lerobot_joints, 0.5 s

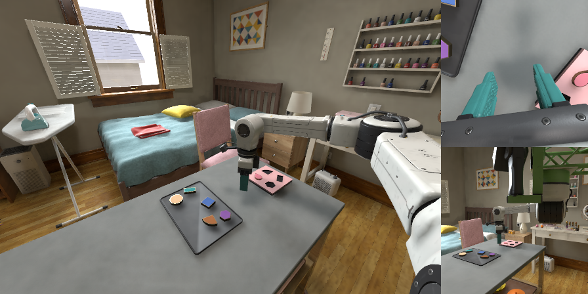R joints 94 91 -96 87 -89 84 -24, 671 -388 71, 0 -1 -100, 30 -96 1, 54. Torso joints 308. Base. Camera 488 115 481, 45 -78 -44, -87 -50 0
{"j1.pos": 93.7, "j2.pos": 91.1, "j3.pos": -96.5, "j4.pos": 86.7, "j5.pos": -88.9, "j6.pos": 83.5, "j7.pos": -24.4, "grip.pos": 57, "t1.pos": 307.9, "forward.pos": 0.0, "left.pos": 0.0, "turn_left.pos": 0.0}

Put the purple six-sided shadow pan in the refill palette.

{"j1.pos": 90.1, "j2.pos": 91.0, "j3.pos": -97.6, "j4.pos": 101.1, "j5.pos": -90.5, "j6.pos": 82.4, "j7.pos": -32.9, "grip.pos": 57, "t1.pos": 307.9, "forward.pos": 0.0, "left.pos": -0.1, "turn_left.pos": 0.0}
